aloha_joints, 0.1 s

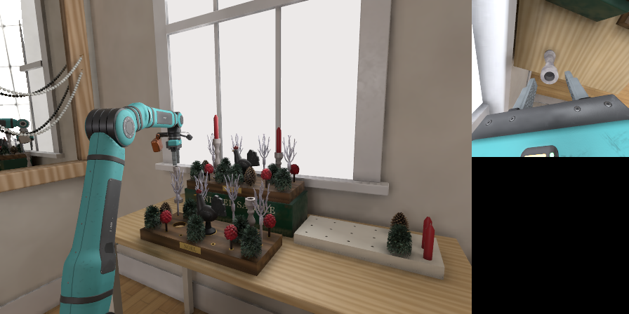R joints -31 16 77 0 87 -97, 714 386 224, 0 0 -100, -79 -61 0, 56. Camera -162 -694 445, 78 60 -15, 61 -79 -2
[-0.536, 0.276, 1.338, -0.004, 1.526, -1.690, 0.51]

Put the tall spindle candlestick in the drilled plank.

[-0.536, 0.276, 1.344, -0.004, 1.519, -1.690, 0.51]
